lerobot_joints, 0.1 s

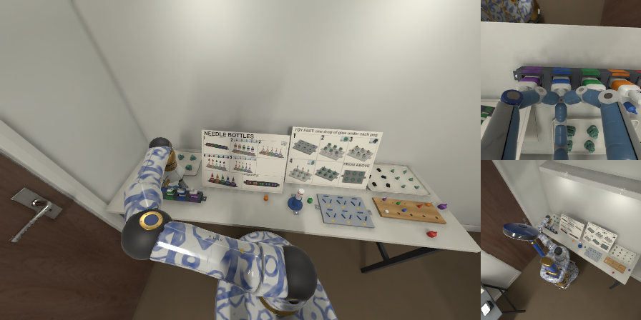R joints -76 68 -76 81 66 81 -45, 492 330 867, -1 0 -100, 72 70 0, 9, tips 0 -12 132, 11 7 132, -10 6 132. Torso joints 483. Base. Camera 19 135 1507, 67 -14 -73, -20 -98 0
{"j1.pos": -75.6, "j2.pos": 68.4, "j3.pos": -75.7, "j4.pos": 80.8, "j5.pos": 66.3, "j6.pos": 80.9, "j7.pos": -44.7, "grip.pos": 6, "thumb_x.pos": 0.0, "thumb_y.pos": -11.9, "thumb_z.pos": 132.2, "index_x.pos": 11.3, "index_y.pos": 6.6, "index_z.pos": 132.3, "middle_x.pos": -10.2, "middle_y.pos": 6.0, "middle_z.pos": 132.3, "t1.pos": 482.7, "forward.pos": 0.0, "left.pos": 0.0, "turn_left.pos": 0.0}

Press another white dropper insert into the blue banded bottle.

{"j1.pos": -75.6, "j2.pos": 67.8, "j3.pos": -76.0, "j4.pos": 80.4, "j5.pos": 65.7, "j6.pos": 81.5, "j7.pos": -44.3, "grip.pos": 7, "thumb_x.pos": 0.0, "thumb_y.pos": 7.0, "thumb_z.pos": 116.7, "index_x.pos": -13.6, "index_y.pos": -7.4, "index_z.pos": 108.0, "middle_x.pos": 13.8, "middle_y.pos": -7.9, "middle_z.pos": 107.1, "t1.pos": 482.9, "forward.pos": 0.0, "left.pos": 0.0, "turn_left.pos": 0.0}
